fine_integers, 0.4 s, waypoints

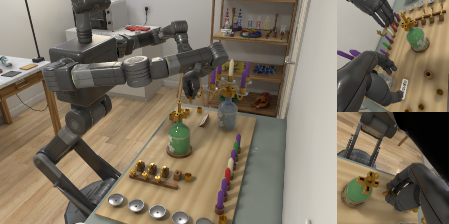R 490 25 1044, 0 0 -100, -95 32 0, 5, tips 16 35 124, 21 56 126, 3 53 125, -13 53 122, -27 51 109. L 380 260 1054, 0 0 -100, -64 76 0, 47, tips 14 -16 124, 24 -78 125, 6 -77 125, -10 -40 66, -21 -39 60. Base. Camera 805 -1046 1571, -32 82 -48, 93 36 -2
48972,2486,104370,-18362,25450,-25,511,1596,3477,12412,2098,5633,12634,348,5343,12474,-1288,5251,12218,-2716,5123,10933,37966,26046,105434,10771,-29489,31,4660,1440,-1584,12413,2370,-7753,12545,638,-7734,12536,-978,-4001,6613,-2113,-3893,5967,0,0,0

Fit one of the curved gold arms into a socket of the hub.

45021,1490,102176,-22889,21481,94,0,1608,5784,11509,1980,3943,11954,392,5005,12298,-1221,4836,12032,-2708,5120,10933,37986,25746,105619,10918,-29491,22,4640,1447,-1595,12413,2402,-7797,12540,591,-7784,12538,-1004,-4066,6560,-2088,-3886,5972,0,64,1
